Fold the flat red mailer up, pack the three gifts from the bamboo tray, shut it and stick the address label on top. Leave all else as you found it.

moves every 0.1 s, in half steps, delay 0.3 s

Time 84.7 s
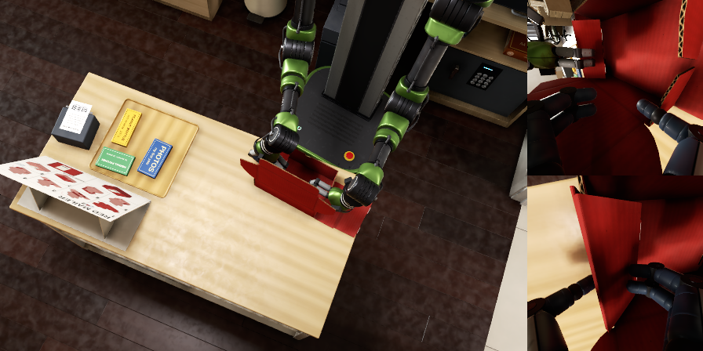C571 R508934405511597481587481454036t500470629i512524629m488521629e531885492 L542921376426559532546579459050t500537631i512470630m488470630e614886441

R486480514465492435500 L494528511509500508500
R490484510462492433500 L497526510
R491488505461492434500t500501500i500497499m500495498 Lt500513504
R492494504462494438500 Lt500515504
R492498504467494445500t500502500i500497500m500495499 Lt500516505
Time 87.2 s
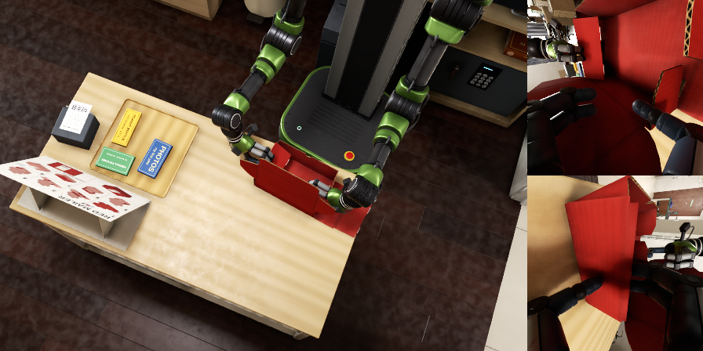C571 R506932407574547452546412485030t500476628i512524631m488522632e519888503 L541922377425557533544581461043t500530629i512470630m488470630e614886441

Rt500503499m500487496
Ri500488497 Lt500519504
Rt500503499m500486496 Lt500520504
Rt500504498i500487496m500486495
L501516511513498503500t500521504
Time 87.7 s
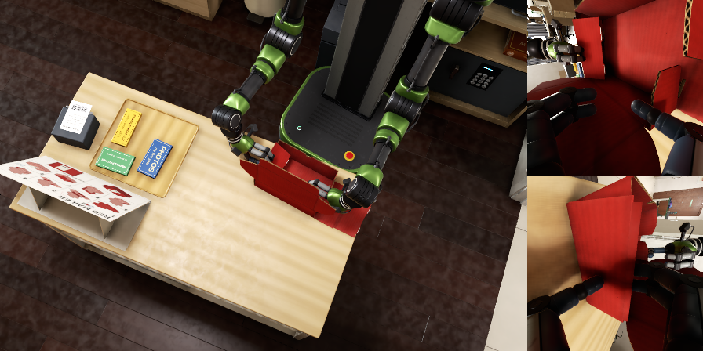C571 R506932407574546452545412486030t500477627i512525631m488523632e519888503 L541922377425557533544581460042t500529629i512470630m488470630e614886441

Rt500504498i500486496m500485495 L503490518522490502500
L505476525534480502500t500521504
Rt500503499m500484495 L506478528549466504500
Rt500504499i500485495m500484494 L507488526558456501500t500510501
Rm500483494 L507496523564450501500t500504499
Rt500505499i500484495 L505500522565450499500t500500498
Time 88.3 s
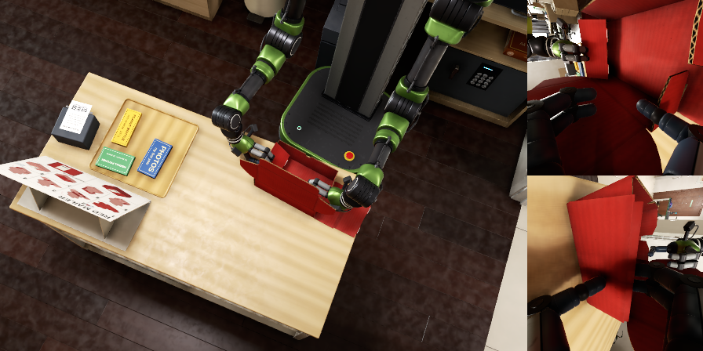C571 R506932407574546452545412485027t500480625i512525631m488523632e519888503 L541920378424556533546582467052t500539631i512470630m488470630e614886441

Rt500505498 L505502522565450496500t500496498
Rm500482493 L505504522565450496500t500491497
Rt500505498i500483494 L507506523563450495500t500490497
Rt500505498 L507508526565448496500t500491498
L505506525564448498500t500494498
